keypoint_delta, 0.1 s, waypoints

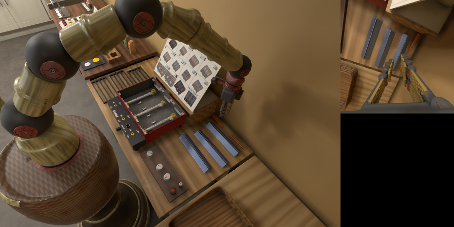R 255 712 577, 1 100 4, 54 -4 84, 21. Base. Camera 946, 0 78 62, 100 0 0

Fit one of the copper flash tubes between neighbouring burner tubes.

R586556468497501506512500493 B500500500
